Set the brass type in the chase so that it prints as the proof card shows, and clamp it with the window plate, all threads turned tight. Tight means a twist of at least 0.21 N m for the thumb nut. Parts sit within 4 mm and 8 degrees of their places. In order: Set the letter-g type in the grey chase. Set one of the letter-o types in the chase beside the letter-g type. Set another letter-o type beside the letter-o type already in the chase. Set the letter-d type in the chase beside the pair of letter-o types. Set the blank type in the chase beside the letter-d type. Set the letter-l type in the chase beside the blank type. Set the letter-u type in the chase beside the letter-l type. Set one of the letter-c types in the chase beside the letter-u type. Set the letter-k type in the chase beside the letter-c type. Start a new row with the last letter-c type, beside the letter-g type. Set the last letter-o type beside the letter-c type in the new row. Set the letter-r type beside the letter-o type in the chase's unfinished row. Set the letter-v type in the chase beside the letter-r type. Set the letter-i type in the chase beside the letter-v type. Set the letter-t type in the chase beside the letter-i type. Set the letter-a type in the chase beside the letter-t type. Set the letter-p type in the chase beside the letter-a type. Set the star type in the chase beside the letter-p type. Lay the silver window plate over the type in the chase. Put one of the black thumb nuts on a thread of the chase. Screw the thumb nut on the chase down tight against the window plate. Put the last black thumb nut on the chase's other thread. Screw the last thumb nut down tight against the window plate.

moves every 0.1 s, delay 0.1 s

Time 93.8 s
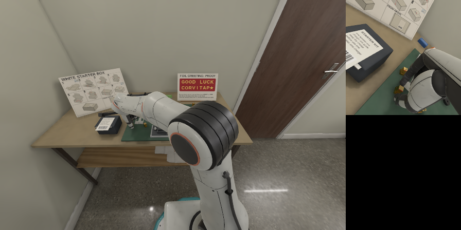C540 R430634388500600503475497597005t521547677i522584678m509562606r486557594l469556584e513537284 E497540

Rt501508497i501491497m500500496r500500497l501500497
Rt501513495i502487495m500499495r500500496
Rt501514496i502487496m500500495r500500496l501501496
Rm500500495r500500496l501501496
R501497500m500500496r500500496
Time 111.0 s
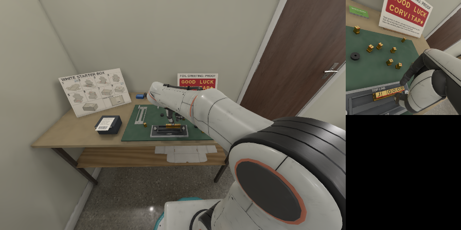C540 R504621382500600499570500572010t522544676i522589678m509562605r486557594l470555585e533531265 E497540

R526501498499538500500
R526500497498538500500
R525500497498538500500i500501500
R525501497499538500500
R526501497499538500500i501501500m499500500
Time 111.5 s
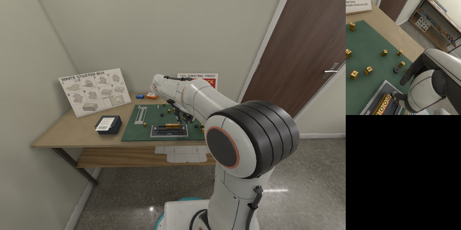C540 R519621381497600499600503501010t521544676i523589678m508562605r486557594l470555585e527534281 E497540

R526501497499538501500
R526501497500538501500
R526501497500538501500m499500500
R525500497500538501500
R526500497500539501500i501501500
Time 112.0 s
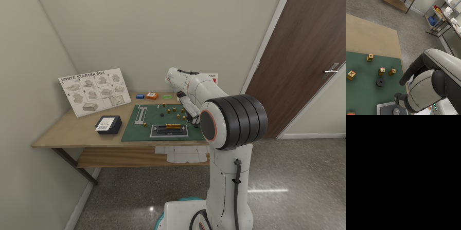C540 R532621379496600504575506435010t521544676i524589677m507562606r486557594l470555585e529538294 E497540

R525501496500538500500m499499500
R525502496500537500500i501501501
R524503497500535501500m499499500
R521506497500531501500
R515510497500522500500m499500500
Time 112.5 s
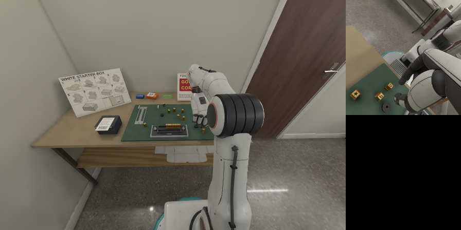C540 R544622378498600506523507403010t521544676i525589678m506562606r486557594l470555585e535541302 E497540

R508512498501512500500
R504508499501505500500m499500500
Rm499500500
Ri501500500m498500499
hold
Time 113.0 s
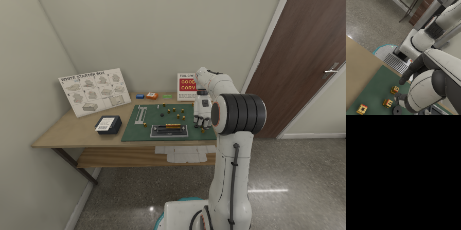C540 R547626378500600507506507400010t522544676i526589678m504562606r486557594l470555585e538543304 E497540

R500499499500500500500
Ri500501500m499500500
R500503497m498500500
R501511495500502500500i501501500
R501515495m498500500
R501515497i501501500m498500500
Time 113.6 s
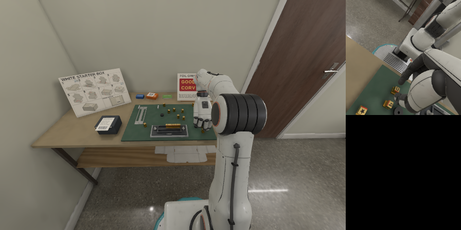C540 R547630377500600507504507400010t522544676i528588678m503562606r486557594l470555585e538542304 E497540

R500510498t500504500i501497500
R501505499i502496500
Rt500504500i501498500
Rt500504500i500497500
Rt500504500
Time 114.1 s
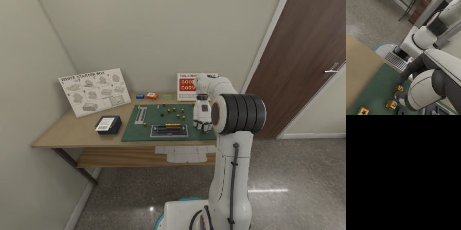C540 R548634377500600507504507400004t522548676i531585678m502562606r486557594l470555585e538543304 E497540

Rt500504500
Rt500503500i500497500
Rt500502499i498498499m501500499l500500499
Rt501507498i498493497m502500496r500501497l500501497
R500499499t501513496i498488495m503499495r500500496l501500496
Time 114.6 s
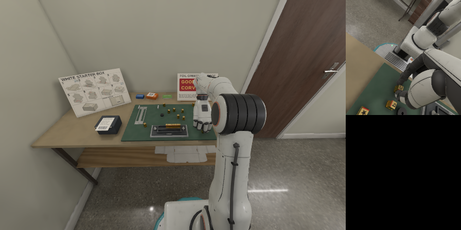C540 R548634377500600507504507400000t521551676i530583678m503562604r486557593l470556584e538543304 E497540

Rt501513496i498487496m503499495r500500496l501501496
R500497499t502513496i498488496m503500495r500500496l501501496
R500490499m502500495r500500496l501501496
R500479499t504512496i498487495m502500496r500501496
R499472499500498500500m501500496r500501496l500501497
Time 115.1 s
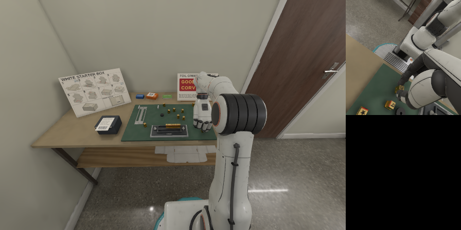C540 R547631377500600507504507400000t519553676i527582678m507561597r486557587l470557578e538543304 E497540

R496471499500494500500m501500496r500501496l500501497
R489475500501485500500m501500496r500501496l500501497
R482483501501475500500m501501496r500501497l500501497
R477490501501468500500m500501497
R474496501501464500500t503513496i500487495m501502498r499502498l500501498
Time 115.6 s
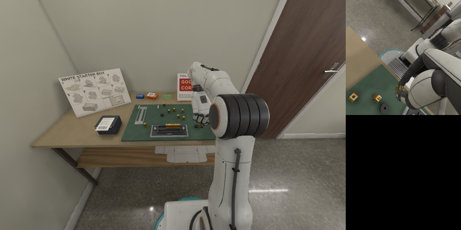C540 R540618378496600508539509408000t519553676i525582678m509562590r486559581l469559573e534539298 E497540

R473498501502463500500
R474499502502463501500
R474499502501463501500
R474499502501462501500
R474498503501462502500
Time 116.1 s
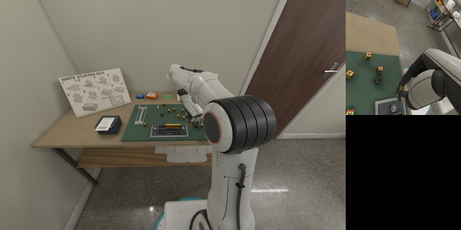C540 R525618379489599504590511457000t518553676i523582677m510564589r486560580l469559572e529535287 E497540

R473498503501463502500
R473499503501463502500t503512496i502486495r500501499
R473499503501463503500
R474498503501463503500
R473498503501462503500
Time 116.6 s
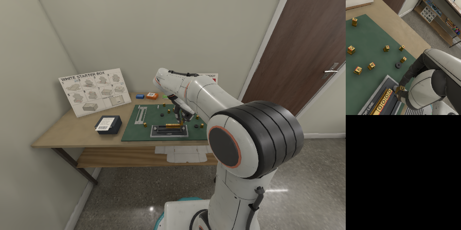C540 R511618380486599495597515520000t518552676i523582677m510564589r486561579l469559572e529533278 E497540

R473498503500463502500t502512496
R473498504500463502500
R473499504500463503500
R472499503500463503500
R472499503500463503500
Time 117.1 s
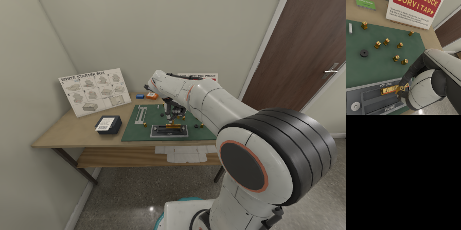C540 R494618382492598483553519582000t517552675i523582677m510564589r486561579l469559572e531531271 E497540

R473500503499464502500
R478502503500470502500
R484506503500478502500t502512497
R491511501500488502500
R497515500500496503500
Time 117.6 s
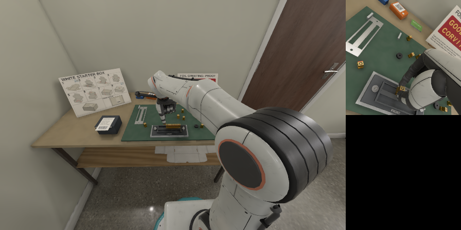C540 R483622383502598479507521597000t516552675i523582677m510564589r486561579l469559572e530532272 E497540

R501512500
R502506500
hold
hold
hold
R503501499502508502500t502512496
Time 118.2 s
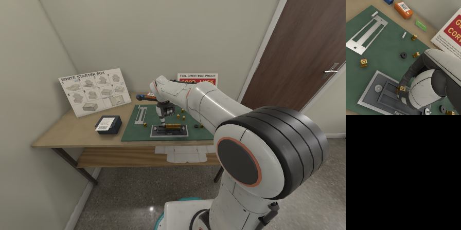C540 R483625384500598479506521598000t516552676i523582677m510564589r486561579l469559572e530532273 E497540

R505503498504514505500
R504504498503510504500
R503503499
R501502500
R501501500
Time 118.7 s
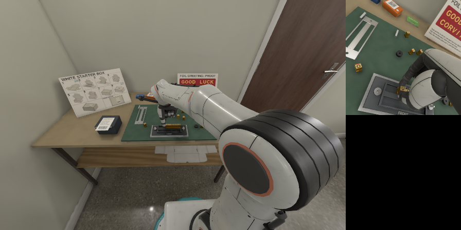C540 R484627383492598483519518597000t515553675i523581677m510564589r486561579l469559572e531531270 E497540

R501500501
R501500502
hold
R501501500501500499500
R501501498505500498500
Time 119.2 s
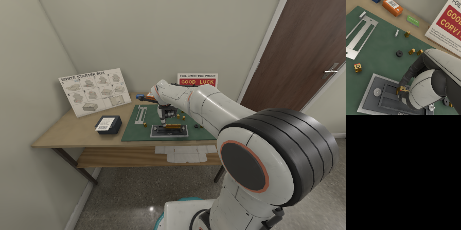C540 R484628384493598483519518597000t515552675i523581677m510564589r486561579l469559572e531531271 E497540

R500502495508499496500
R501501495508499495500
R502501496507500496500
R503501497504500499500
R503501498502500502500
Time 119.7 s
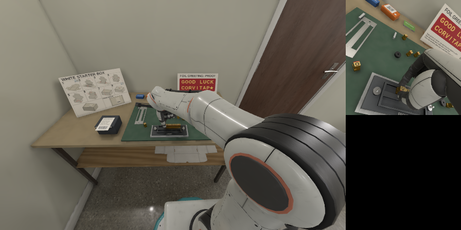C540 R485629383499600495519505598000t515552675i523581677m510564589r486561579l469559572e533531266 E497540

hold
hold
hold
Rt501506498i501494498
Rt499500500i500499500
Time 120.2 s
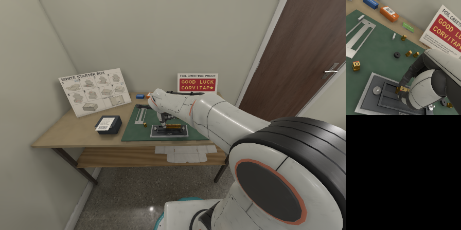C540 R485629383497600496519504598000t515552675i523581677m510564589r486561579l469559572e533531265 E497540

Rt500499500i500501500
Rt500499500i499502500
Rt500498500i499502500
Rt500498500i499503500
Rt500497500i500503500
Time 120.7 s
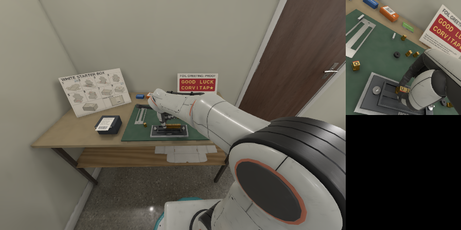C540 R485629383498600496519504598004t515549676i523584677m510564589r486561579l469559572e533531265 E497540

Rt502496500i500503500m500498504r500499502l501498503
Rt504496501i499503501m500497506r500499505l500498505
Rt505497501m499499510r500496507l501497508
Rt504494501i499506501m499500507r500498509l501498507
R501498499r500500506l500500504
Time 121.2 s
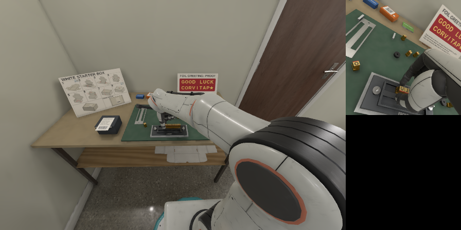C540 R485629383498600496519504598011t520543677i522590678m509561599r486557587l470556580e533531265 E497540

R501492500t501496500m500500503r500500506l500500502
R501484500m500500503r500500503l500500503
R500481508500497500500m500500503r500500503
R499485521500493500500i500501499m500500503r500500501l501500502
R499491534500488500500m500500503
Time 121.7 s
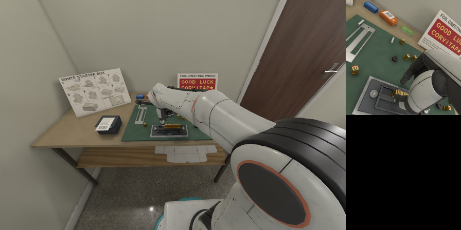C540 R485622387498600496514504599017t521540677i522594678m509561603r486558593l469556584e533531267 E497540

R499495544501484500500
R499497551503482500500
R499498553503482500500
R499498553503482501500
R499499553503482501500
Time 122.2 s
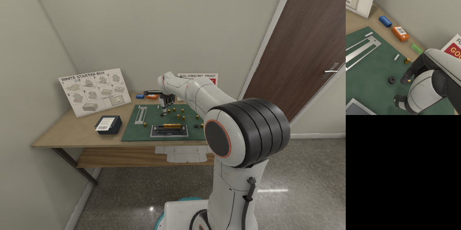C540 R484621414500600497481503598017t521540677i522594678m509561605r486557593l470556584e527536287 E497540

R499499553504482501500
R499499552504482502500
R500500551504483502500
R500503550503484502500
R499507541503486502500
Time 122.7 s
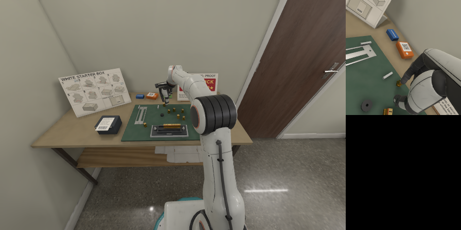C540 R483622443500600500449500586017t521540677i522594678m509561605r486557593l470556584e525551315 E497540

R499512526502491502500
R499510513502496502500
R501505504
R501500500
R501499499501500501500
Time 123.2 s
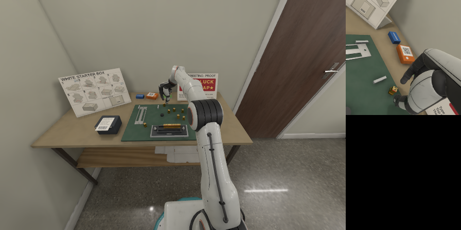C540 R483626450499600502442498581017t521539677i522594678m509561605r486557593l470556584e526558322 E497540

hold
hold
R498503500
R496509500
R496513499
